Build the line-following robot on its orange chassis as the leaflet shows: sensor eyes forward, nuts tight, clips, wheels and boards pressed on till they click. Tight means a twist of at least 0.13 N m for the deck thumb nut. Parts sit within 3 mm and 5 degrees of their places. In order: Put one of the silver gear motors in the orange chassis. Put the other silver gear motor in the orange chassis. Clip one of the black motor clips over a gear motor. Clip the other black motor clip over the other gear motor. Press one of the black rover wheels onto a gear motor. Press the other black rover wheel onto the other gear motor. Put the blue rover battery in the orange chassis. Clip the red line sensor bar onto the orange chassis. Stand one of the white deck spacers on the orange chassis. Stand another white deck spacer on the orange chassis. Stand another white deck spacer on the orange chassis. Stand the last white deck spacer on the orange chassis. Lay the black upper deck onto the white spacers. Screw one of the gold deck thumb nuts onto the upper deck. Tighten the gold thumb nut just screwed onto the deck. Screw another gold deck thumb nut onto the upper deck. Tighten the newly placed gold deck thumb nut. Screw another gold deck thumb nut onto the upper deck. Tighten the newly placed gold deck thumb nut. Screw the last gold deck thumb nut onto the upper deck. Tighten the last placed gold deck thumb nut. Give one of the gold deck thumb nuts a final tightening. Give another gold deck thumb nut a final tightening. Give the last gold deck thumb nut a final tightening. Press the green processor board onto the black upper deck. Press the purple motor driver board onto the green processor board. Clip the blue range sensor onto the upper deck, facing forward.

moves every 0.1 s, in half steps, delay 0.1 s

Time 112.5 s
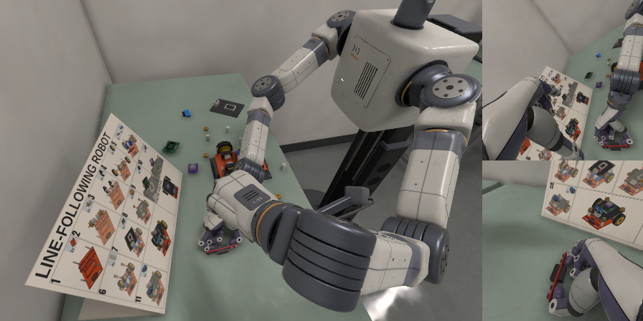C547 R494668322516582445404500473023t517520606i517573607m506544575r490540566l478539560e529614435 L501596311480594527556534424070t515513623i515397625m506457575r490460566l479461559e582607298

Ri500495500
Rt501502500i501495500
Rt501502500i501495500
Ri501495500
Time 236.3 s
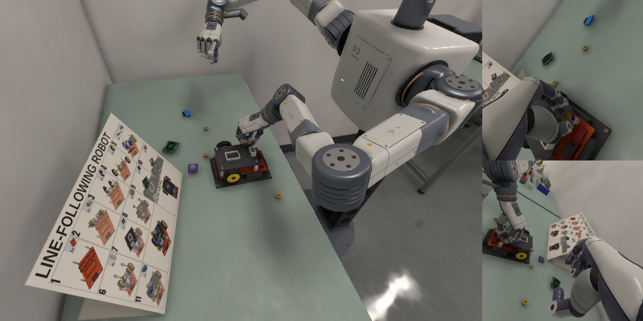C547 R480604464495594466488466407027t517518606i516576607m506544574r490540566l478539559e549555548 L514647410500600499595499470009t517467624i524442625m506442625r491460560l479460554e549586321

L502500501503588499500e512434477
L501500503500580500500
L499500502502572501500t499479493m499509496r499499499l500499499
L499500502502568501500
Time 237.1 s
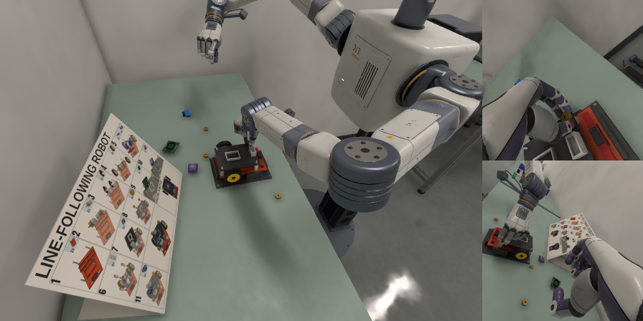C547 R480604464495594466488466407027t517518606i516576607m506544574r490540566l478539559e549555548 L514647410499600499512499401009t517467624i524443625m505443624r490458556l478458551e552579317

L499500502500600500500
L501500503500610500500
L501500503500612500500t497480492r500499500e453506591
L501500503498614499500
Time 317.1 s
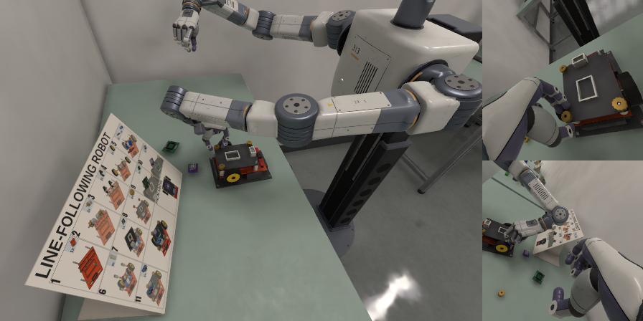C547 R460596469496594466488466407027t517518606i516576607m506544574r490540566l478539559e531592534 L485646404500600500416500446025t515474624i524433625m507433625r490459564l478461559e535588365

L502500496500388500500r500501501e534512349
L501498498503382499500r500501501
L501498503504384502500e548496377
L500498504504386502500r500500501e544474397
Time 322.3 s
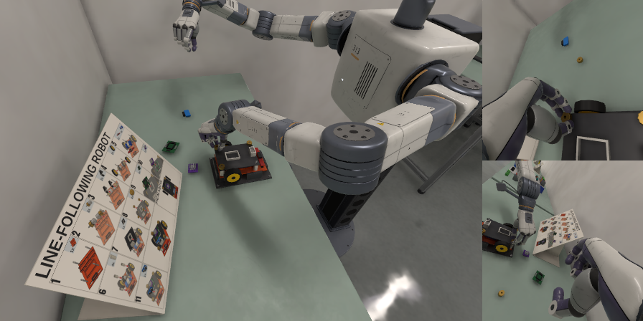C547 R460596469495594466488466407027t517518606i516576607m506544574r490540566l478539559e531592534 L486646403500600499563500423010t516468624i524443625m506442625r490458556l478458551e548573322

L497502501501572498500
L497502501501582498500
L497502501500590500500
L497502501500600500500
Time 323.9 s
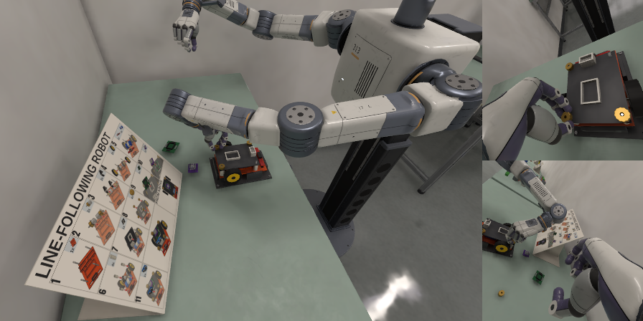C547 R460596469496594466488466407027t517518606i516576607m506544574r490540566l478539559e531592534 L486646403500600500423500437012t516469624i525442625m506441625r490457556l478458551e536589358

Lt500505500i500492500m500493500r500501502l500501501
Lt499505500i500492500m500493500l501503503
Lt499502500i499495500m500496500r500501506l500501504
Lt499500500i499499500r500501504l500501503
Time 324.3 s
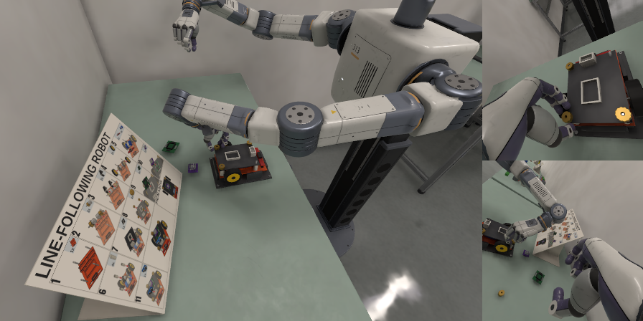C547 R460596469496594466488466407027t517518606i516576607m506544574r490540566l478539559e531592534 L486646404500600500423500437025t516474624i524433625m506434625r490459558l478460553e536589358

Ll501501506
Lr500500502
L500500500500474500500r500500502e504496462
L498500499500426500500r500500502
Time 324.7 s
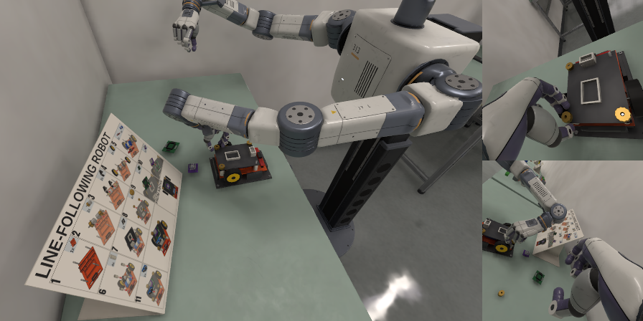C547 R460596469496594466488466407027t517518606i516576607m506544574r490540566l478539559e531592534 L486646404500600500424500435025t515474624i524433625m506433625r490459563l479461559e536589358

L499500497500392500500r500500502e536506365
L502500496502380501500r500500502
L503498499502386501500e546484387
L501498503504398502500r500500501e535462417
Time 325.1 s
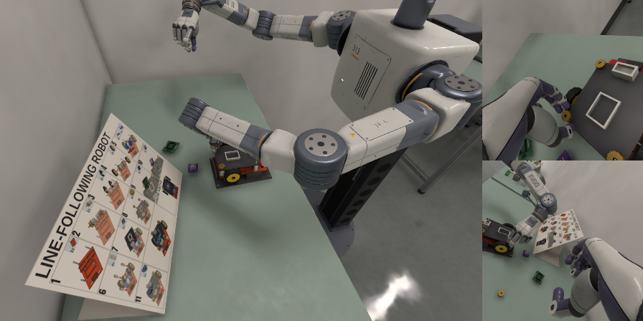C547 R460596468496594466488466407027t517518606i516576607m506544574r490540566l478539559e531592534 L485646403500600499487499401025t515474624i523434625m506433625r490459565l479461559e542589336

L500498504504410502500
L499500502502420501500
L500500500502426501500
L501500498502432501500
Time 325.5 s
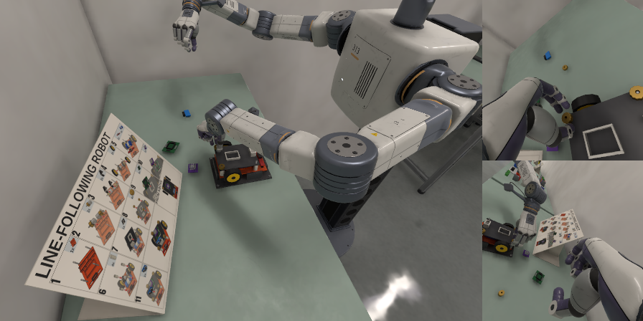C547 R460596469496594466488466407027t517518606i516576607m506544574r490540566l478539559e531592534 L485646404500600499548499412025t515474624i524433625m506433625r490459566l479461559e548580323

L502500501501436498500e501474498
L502500501501432498500
L499502502500424500500
L497500501499422502500
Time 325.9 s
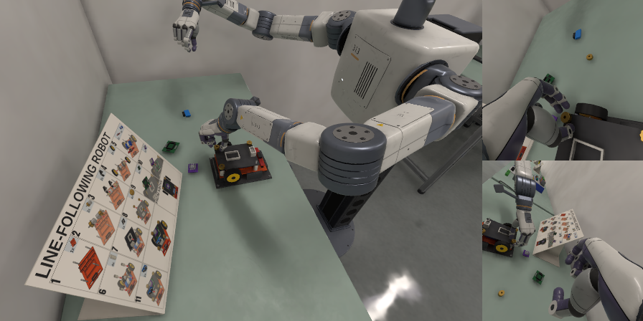C547 R460596469496594466488466407027t517518606i516576607m506544574r490540566l478539559e531592534 L486646403501600500583499444025t515474624i524433625m506433625r490459566l479461559e548574322

L497500501500412500500
L498498499500396500500e469514554
L498500499500380500500
L497500501497376501500
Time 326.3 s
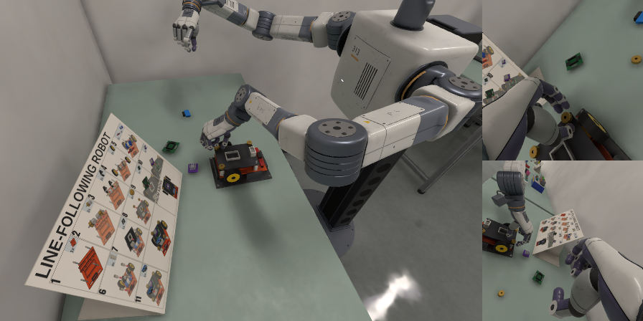C547 R460596468495594466488466407027t517518606i516576607m506544574r490540566l478539559e531593534 L485646403500600501600500508025t515474624i524433625m506433625r490459566l479461559e544577329

L500500500498374499500e463528608
L502500501498374499500
L503500499498374499500e479530607
L504504500499374497500
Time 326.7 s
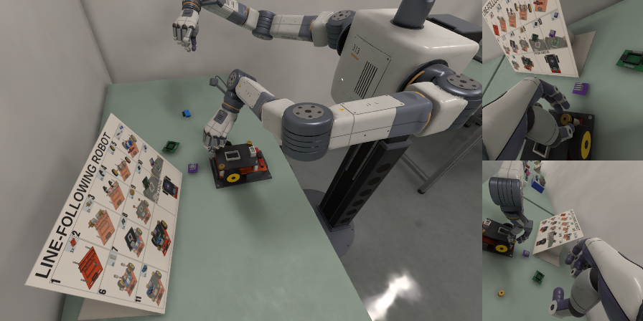C547 R460596469496594466488466407027t517518606i516576607m506544574r490540566l478539559e531592534 L485646403499600501556500583025t515474624i524433625m506433625r490459566l479461559e537582348

L502502501499396497500
L504502502499442497500
L503500499
hold
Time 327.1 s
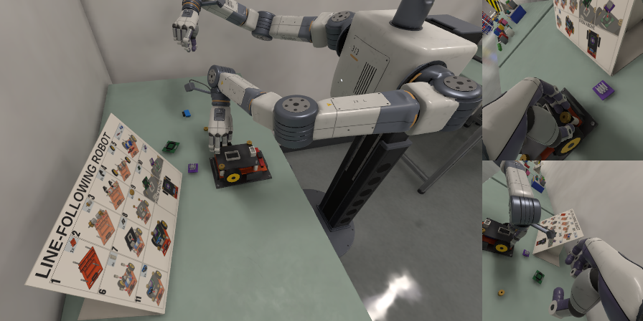C547 R460596469496594466488466407027t517518606i516576607m506544574r490540566l478539559e531593534 L485646404500600500501500600025t515474624i524433625m506433625r490459566l479461559e535588364

hold
Lt500496500i500504500m500504500
Li500505500
Lt500496500i500505500m500504500
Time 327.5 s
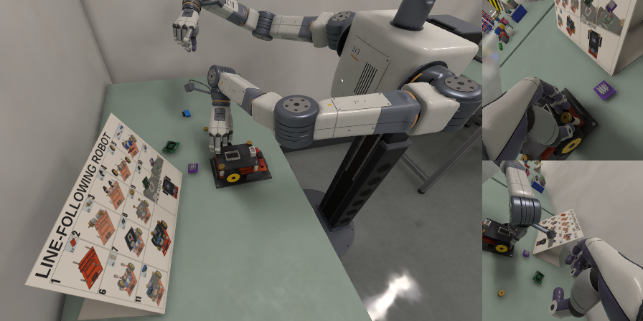C547 R460596469496594466488466407027t517518606i516576607m506544574r490540566l478539559e531593534 L485646403500600500501500600021t515472624i524435625m506435625r490459566l479461559e535588364

Lt500496500i500505500m500504500
Li500505500m500504500
Lt500501500i500505500m500504500
Lt500498500i500501500m500501500
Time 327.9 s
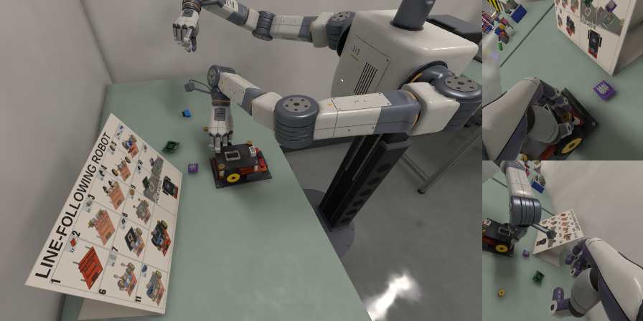C547 R460596469496594466488466407027t517518606i516576607m506544574r490540566l478539559e531593534 L485646403500600500501500600014t515469624i524441626m506439625r490459566l479461559e535588364

Lt501491498i499503499m500503499r500500499l500500499
Lt501484495i499506497m500505497r500500497l500500497
Lt502482494i498508497m499507497
L500500500500504500500i498509497m499508497r500500497
L498500499500544500500r500500497l501499498
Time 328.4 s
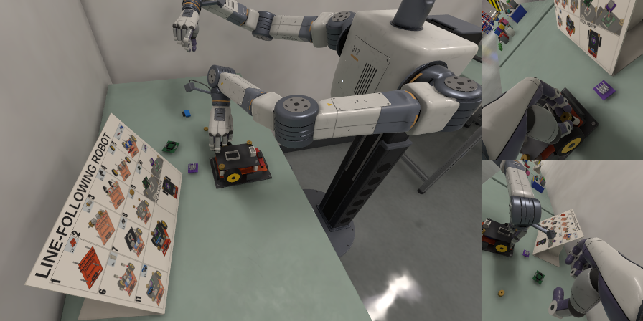C547 R460596469496594466488466407027t517518606i516576607m506544574r490540566l478539559e531593534 L485646403500600500501500600011t515467624i524442625m506440625r490460563l479461557e535588364

L498500499500590500500l501499498e504472432
L499500497500618500500t501484495r500500497l501499498
L499500497500624500500i499508497l500500498e515458402
L498500499500624500500r500499497l500500498
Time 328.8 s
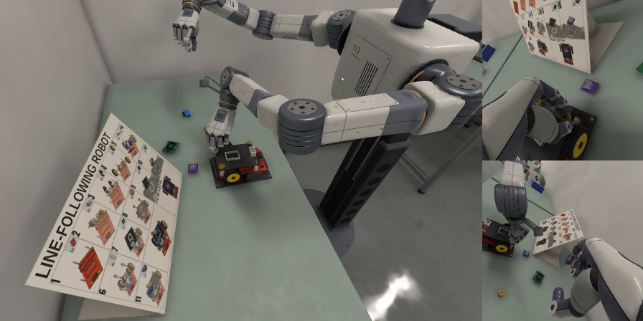C547 R460596469496594466488466407027t517518606i516576607m506544574r490540566l478539559e531592534 L485646403500600500552500586010t516467624i523442625m505441625r491460560l479460555e536584353

L499500502501624498500e532472398
L499500502501626498500r499499498l500499498e538474401
L500500500502624501500
L500500500502608501500e534486434
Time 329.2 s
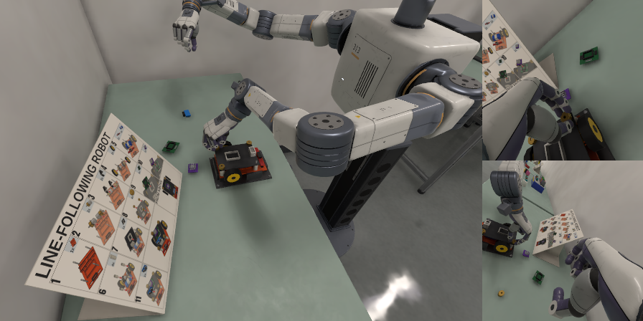C547 R460596468495594466488466407027t517518606i516576607m506544574r490540566l478539559e531592534 L485646403501600499599499513010t516467624i524443625m505441625r490459557l479460552e542577333

Re502492501 L497500501502588501500t500484495r500499499l500499499e521472463
L497502501503578499500
L497500501503572499500
L497500501502566501500
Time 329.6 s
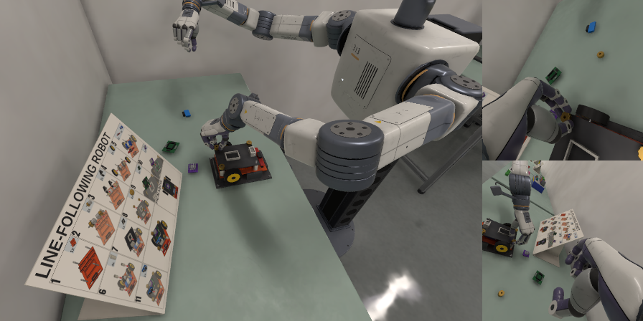C547 R460596468496594466488466407027t517518606i516576607m506544574r490540566l478539559e531592534 L486646403500600499585499447010t516467624i524443625m505441625r490458556l478458551e547572323

L497500501502564501500
L497500503502564501500e500554500
L497500503500570500500t499483494r500499500e501586507
L497502501500580500500
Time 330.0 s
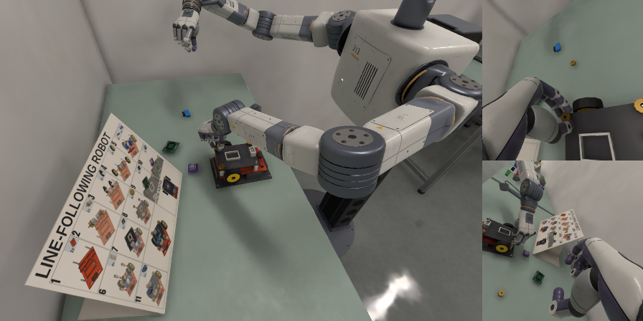C547 R460596468495594466488466407027t517518606i516576607m506544574r490540566l478539559e531593534 L486646403500600500552500415010t516468624i524443625m506442625r490458556l478458551e548577322

L497502501501586498500
L497502501501598498500
L497502501500608500500
L498502504500618500500
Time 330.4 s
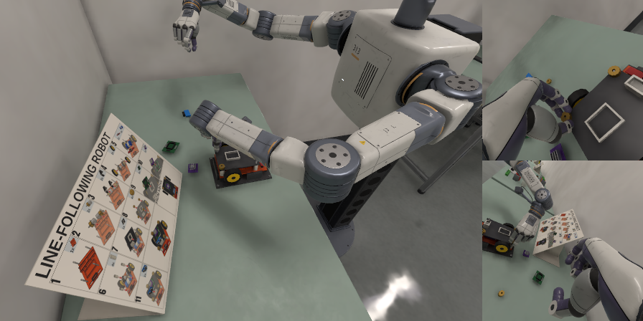C547 R460596468495594466488466407027t517518606i516576607m506544574r490540566l478539559e531592534 L486646403500600500493500400010t516467624i524443625m506442625r490457556l478458551e545590330

L498502504498622499500t497484494e455484651
L498500504499590497500
L500500504499542497500
hold
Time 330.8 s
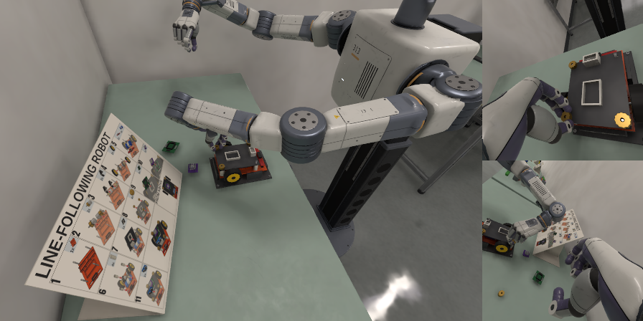C547 R460596469496594466488466407027t517518606i516576607m506544574r490540566l478539559e531592534 L485646403499600501426500433010t516467624i524442625m506442625r490457556l478458551e536589355

hold
hold
Lt499490497i499505498m500505498
Lt500498500i500501500m500501500
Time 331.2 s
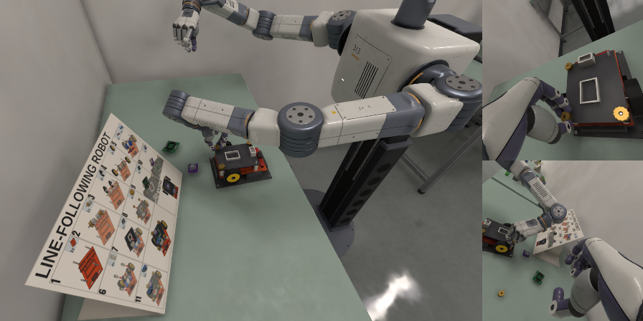C547 R460596468496594466488466407027t517518606i516576607m506544574r490540566l478539559e531592534 L486646403500600501422501437010t515467624i524442625m506441625r490457556l478458551e536589358

Lt500501500i500498500m500499500
L499500502t500503500i500496500m500496500
L499500502t500505500i500492500m500493500r500500501l500500501
Lt499506500i500492500m500493500r500503503l500502504
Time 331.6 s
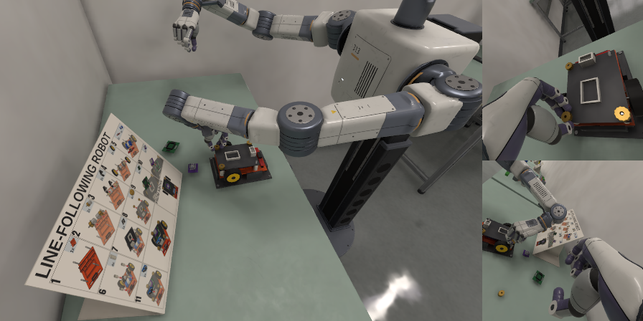C547 R460596469496594466488466407027t517518606i516576607m506544574r490540566l478539559e531592534 L485646403500600501422501437016t516470624i524439625m506439625r490457556l478458551e536589358

Lt499503500i499495500r500502506l500501503
Lr500500504l501502505
Lt500499500m501500500r500500503l500500503
Lr500500502l500500503
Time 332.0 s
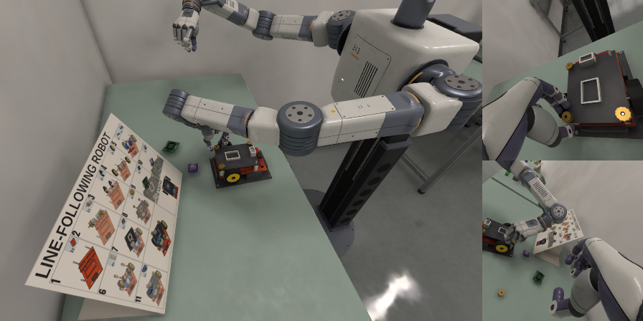C547 R460596469496594466488466407027t517518606i516576607m506544574r490540566l478539559e531592534 L486646404500600501423500437026t515474624i524433625m506433625r490459561l478460556e536589358

L500500500500486500500l500500502
L500500500499440502500r500500502
L499502497499398502500r500500502e533512368
L500500496500380500500l501500501
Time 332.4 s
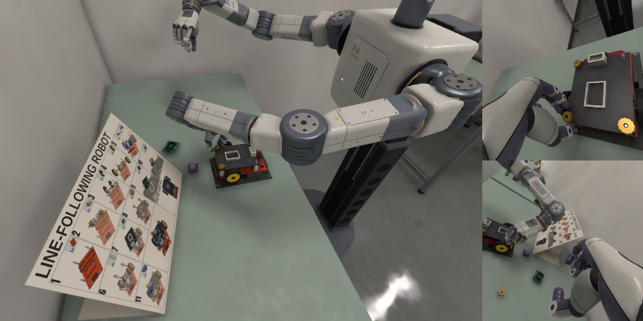C547 R460596469496594466488466407027t517518606i516576607m506544574r490540566l478539559e531592534 L485646404499600499442499418024t515473624i523433625m507433625r490459564l478460558e537590351

L503500499503384499500r500500502e545492384
L501498503504396500500e538474410
L500498504504408502500r500501501l500501501
L501500503502418501500
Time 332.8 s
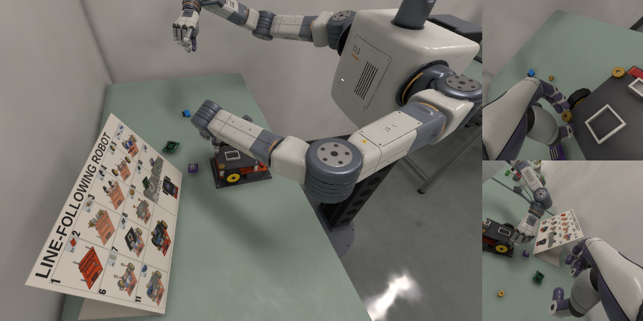C547 R460596468495594466488466407027t517518606i516576607m506544574r490540566l478539559e531592534 L485646403500600499517499402024t515473624i523433625m507433625r490459566l479460559e546588327

L500500500502424501500e512448473
L500498500502430501500
Re500500500 L502500501500434500500e502476495
L502502501501432498500e504522495
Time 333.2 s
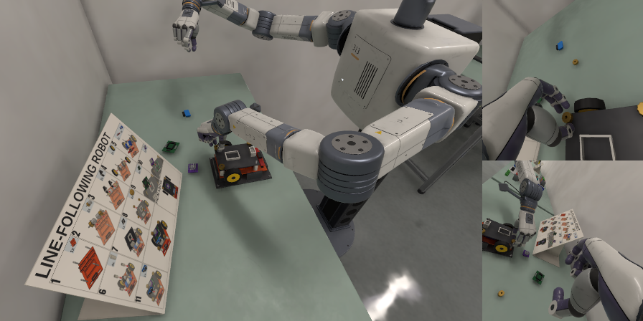C547 R460596468496594466488466407027t517518606i516576607m506544574r490540566l478539559e531592534 L485646403500600500564500423025t515473624i523433625m507433625r490460566l479461560e548578321

L498500499500420500500
L496498498500414500500
L497498501499402502500
L499502502500388500500
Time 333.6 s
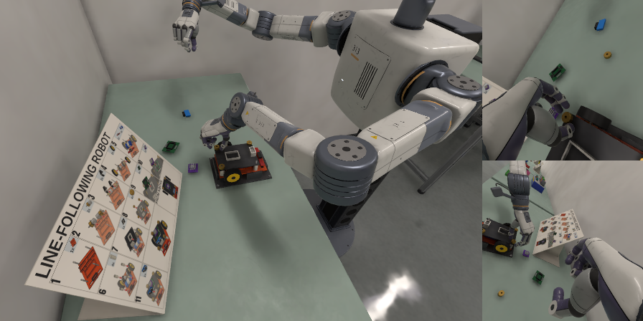C547 R460596468496594466488466407027t517518606i516576607m506544574r490540566l478539559e531592534 L485646403501600500595499470025t515473624i523433625m507433625r490460566l479461560e548581322

L497500501499378502500
L498500499498374499500e460526600
L500500500498376499500
L502500501498374499500e469518613
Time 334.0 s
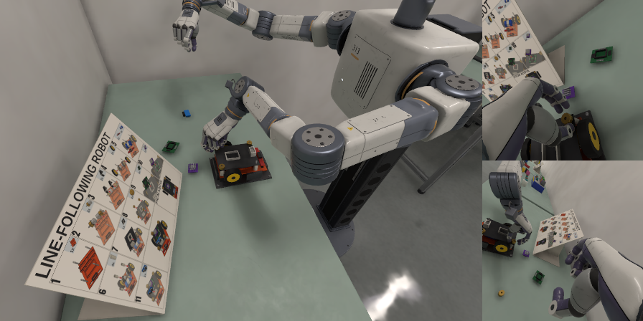C547 R460596469496594466488466407027t517518606i516576607m506544574r490540566l478539559e531592534 L485646403500600501585500553025t515473624i523433625m507433625r490460566l479461560e541587337

L504502502497374497500e476506612
L502500501497374497500e481498612
L502500501498402499500e489494583
L502498501498450499500
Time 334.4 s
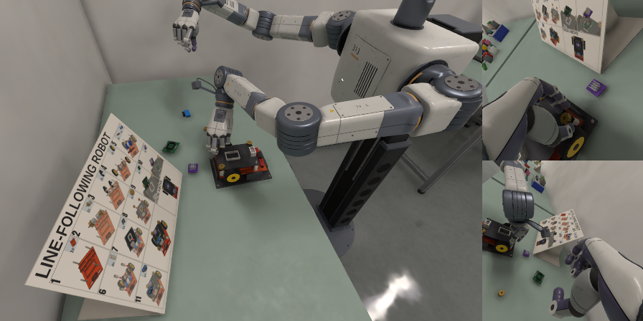C547 R460596469496594466488466407027t517518606i516576607m506544574r490540566l478539559e531592534 L485646403500600500513500599025t515473624i523433625m507433625r490460566l479461560e536590359

hold
hold
hold
L499502502500500500500t500495500i500505500m500505500
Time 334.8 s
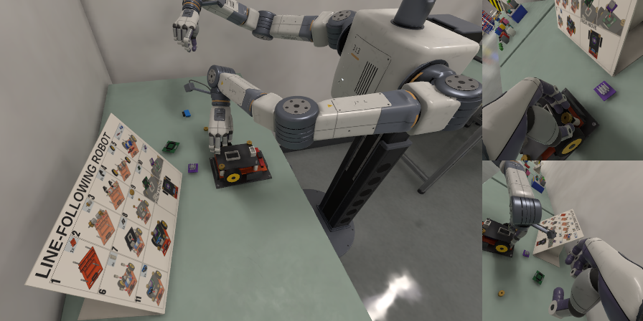C547 R460596468496594466488466407027t517518606i516576607m506544574r490540566l478539559e531592534 L485646403500600500501500600025t515473624i523433625m507433625r490460566l479461560e536589364

hold
Li500505500m500505500
Lt500496500i500505500m500505500
Lt500501500i500505500m499500500
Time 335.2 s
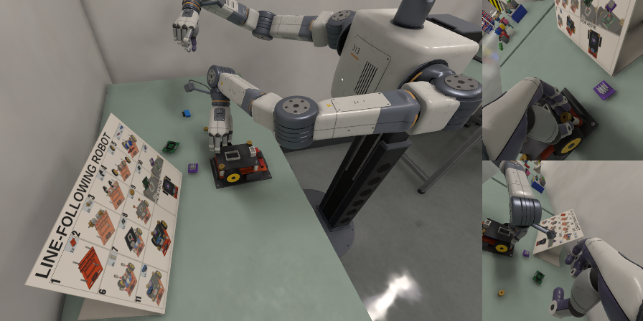C547 R460596469496594466488466407027t517518606i516576607m506544574r490540566l478539559e531592534 L485646403500600500501500600016t515469624i523438625m507438625r490460566l479461560e536589365

Li500505500m500499500
L500500500i500506500
Lt500493499i500502499m500504499l500500499
Lt501488497i499504498m500507498r500500497l501500497
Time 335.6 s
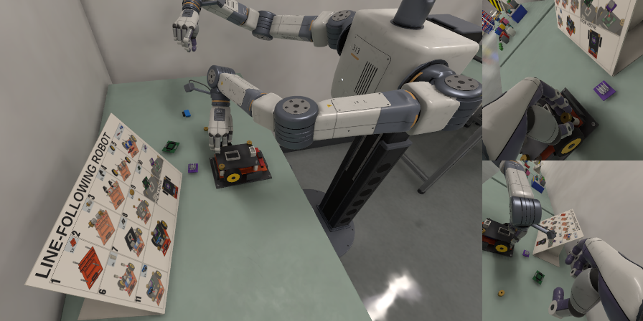C547 R460596469496594466488466407027t517518606i516576607m506544574r490540566l478539559e531592534 L485646403500600500501500600015t515470624i524443626m507438625r490460566l479461560e536589364

Lt501490498i499502498m500505498
L500500500500508500500t501490497i499504498m500505498r500500497l501499497
L500500500500550500500t501489497i499505498m499506498r500500497l501500497
L498500499500594500500t501488497i499506498e503468425
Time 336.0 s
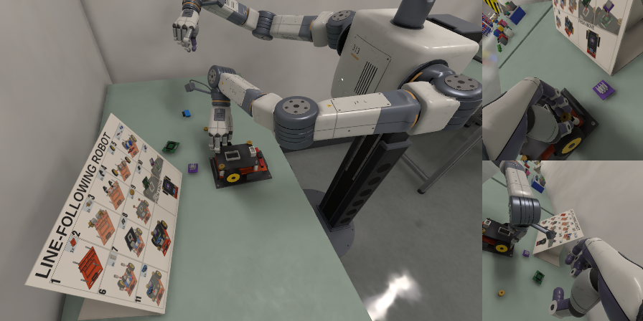C547 R460596469496594466488466407027t517518606i516576607m506544574r490540566l478539559e531592534 L485646403500600500506500600011t515467624i524442625m507439625r491460563l479461556e536589364

L499500497500618500500r500500497l500500498
L499500497500624500500t501486496i499506498m500507497r500500497l500500498
L498500499501626498500t500484495i498506498m500507497e526470398
L500500500501626498500t500482494i498507498m500508497r499499498l500499498
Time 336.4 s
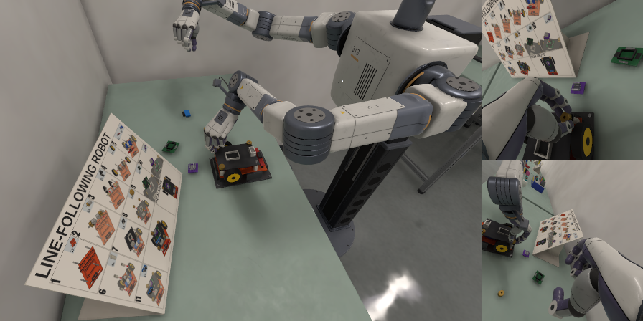C547 R460596469495594466488466407027t517518606i516576607m506544574r490540566l478539559e531593534 L485646403500600500578500563010t516468625i524443625m506441625r491460559l479461553e537583347

L500502500502626501500e539474402
L500502500502620501500r499499498
L498500499502608501500t500483494m500508496r500499499l500499499e532476438
Re500500500 L498502499502590501500e521470463
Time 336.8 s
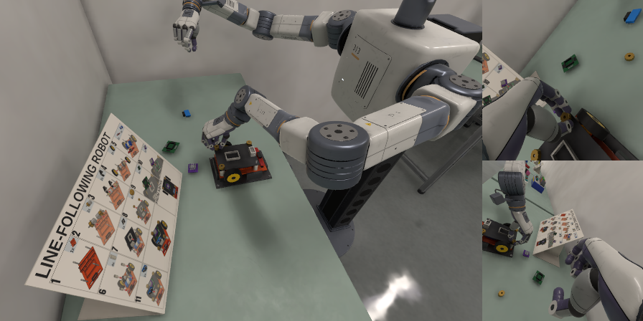C547 R460596468495594466488466407027t517518606i516576607m506544574r490540566l478539559e531592534 L486646403500600499598499480010t516467624i523443625m506440625r490459557l479460552e545577328

L498502499502578501500
L497500501501574498500i499508497r500498499l500499499
L496500500501568498500
L497500501502564501500
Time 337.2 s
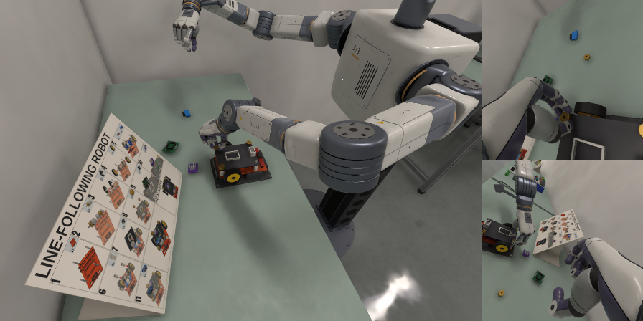C547 R460596469495594466488466407027t517518606i516576607m506544574r490540566l478539559e531592534 L486646403501600499572499431010t515467624i524443625m506441625r490458556l478459551e548573322

L497500501502564501500e503562497
L497500501502570501500
L497500501500578500500
L497500501500584500500
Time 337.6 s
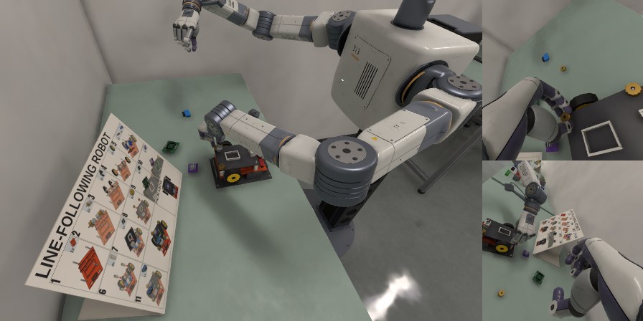C547 R460596468495594466488466407027t517518606i516576607m506544574r490540566l478539559e531593534 L486646403500600500532500405010t516467624i524444625m506441625r490457556l478458550e548582322

L497502501500598500500
L497502503500610500500t498483494i498506498m500507497
L497502503498622499500e451498634
L498502504499622497500
